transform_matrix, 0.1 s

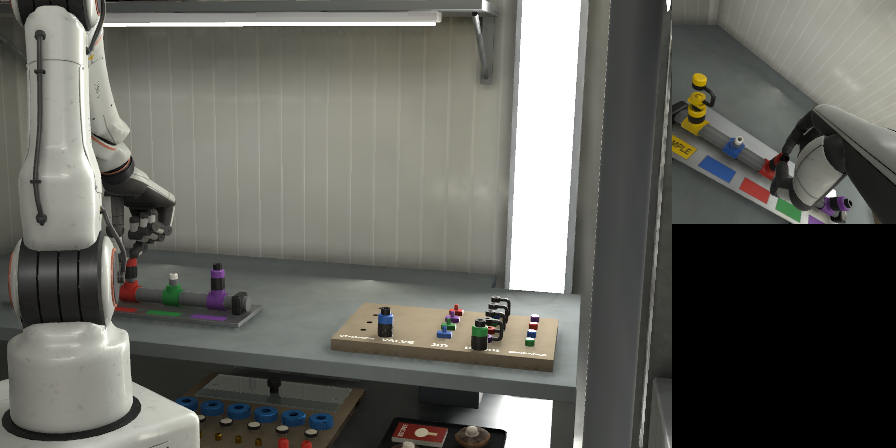R 401 413 89, 0 0 -100, 87 49 0, 6, tips 25 47 154, 25 85 157, 9 63 90, -15 60 81, -31 59 73. Base. Camera -445 -993 472, 69 70 -19, 71 -70 1
matrix: -0.494 0.870 -0.003 0.401 0.870 0.494 0.001 0.413 0.002 -0.002 -1.000 0.089; gripper: 0.006; thumb: 0.025 0.047 0.154; index: 0.025 0.085 0.157; middle: 0.009 0.063 0.090; ring: -0.015 0.060 0.081; little: -0.031 0.059 0.073
base: 0.000 0.000 0.000

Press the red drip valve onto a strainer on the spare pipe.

matrix: -0.494 0.870 -0.004 0.400 0.870 0.494 -0.001 0.411 0.001 -0.004 -1.000 0.079; gripper: 0.000; thumb: 0.028 0.073 0.141; index: 0.031 0.059 0.141; ring: -0.015 0.061 0.080; little: -0.030 0.059 0.073
